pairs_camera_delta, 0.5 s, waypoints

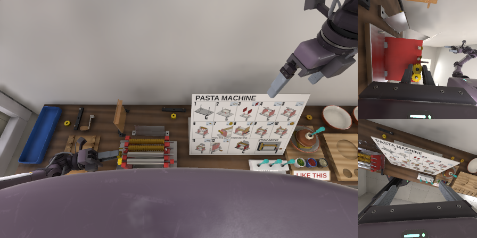R 277 -82 412, 0 45 89, 94 -31 16, 110. L -243 139 672, 98 -16 8, 0 -45 -89, 24. Base. Head 0 63. Camera 768, 0 -45 -89

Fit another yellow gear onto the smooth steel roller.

R: position x=+0 y=+0 z=+0 rotation rx=+0.0 ry=-0.1 rz=+0.0 | L: position x=+12 y=-1 z=+0 grip=-24 | base forward=+0 left=+0 turn_left=+0.0
